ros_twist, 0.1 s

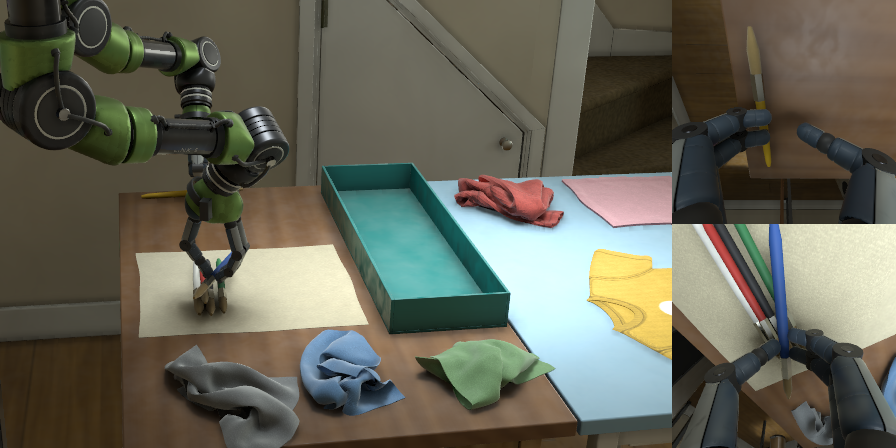R 303 -41 61, 0 0 -100, 91 -40 0, 7, tips 0 -12 144, 12 12 146, -12 12 145. L 305 397 46, 1 -1 -100, -7 -100 1, 25, tips 0 21 129, 12 -20 131, -12 -21 130. Base. Camera 193 -1543 788, 18 90 -39, 98 -18 4

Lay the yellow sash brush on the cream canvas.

right_twist: {linear: {x: 0.008, y: 0.075, z: -0.026}, angular: {x: -0.02, y: -0.01, z: 0.61}}
right_gripper: {position: 0.000}
right_thumb: {thumb_x: 0.000, thumb_y: 0.000, thumb_z: 0.000}
right_index: {index_x: 0.000, index_y: 0.000, index_z: 0.000}
right_middle: {middle_x: 0.000, middle_y: 0.000, middle_z: 0.000}
left_twist: {linear: {x: 0.000, y: 0.062, z: -0.060}, angular: {x: -0.04, y: 0.00, z: 0.28}}
left_gripper: {position: 0.025}
left_thumb: {thumb_x: 0.000, thumb_y: 0.000, thumb_z: 0.000}
left_index: {index_x: 0.000, index_y: 0.000, index_z: 0.000}
left_middle: {middle_x: 0.000, middle_y: 0.000, middle_z: 0.000}
cmd_vel: {linear: {x: 0.000, y: 0.000}, angular: {z: 0.00}}
